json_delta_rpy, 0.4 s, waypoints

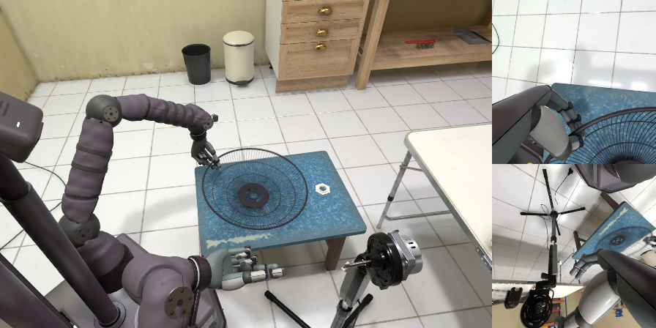R 207 -398 801, 70 -72 0, 36 35 -86, 76, tips 15 -4 140, 24 88 141, 7 88 140, -9 32 70, -22 32 62. L 618 153 467, 0 -71 -71, 0 -71 71, 0, tips 16 -28 138, 21 -39 139, 6 -39 138, -9 -37 58, -23 -35 52. Camera -80 -558 1406, 57 45 -69, 61 -79 -2

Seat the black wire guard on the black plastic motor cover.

{"right": {"position": {"x": -0.2, "y": 0.2, "z": 0.1}, "rotation": {"roll": 0.0, "pitch": -0.1, "yaw": 0.0}, "thumb": {"thumb_x": 0.1, "thumb_y": 0.1, "thumb_z": 0.0}, "index": {"index_x": 0.0, "index_y": 0.2, "index_z": 0.0}, "middle": {"middle_x": 0.0, "middle_y": -0.4, "middle_z": 0.0}, "ring": {"ring_x": 0.1, "ring_y": -0.1, "ring_z": -0.3}, "little": {"little_x": -0.2, "little_y": 0.3, "little_z": -0.6}}, "left": {"position": {"x": 11.2, "y": -36.4, "z": 98.9}, "rotation": {"roll": 2.5, "pitch": -4.8, "yaw": -12.7}, "thumb": {"thumb_x": 2.5, "thumb_y": -28.7, "thumb_z": -10.6}, "index": {"index_x": -4.3, "index_y": 14.5, "index_z": -9.0}, "middle": {"middle_x": -1.2, "middle_y": 13.8, "middle_z": -9.1}, "ring": {"ring_x": 0.0, "ring_y": 0.8, "ring_z": 0.3}, "little": {"little_x": 0.0, "little_y": 0.8, "little_z": 0.6}}}
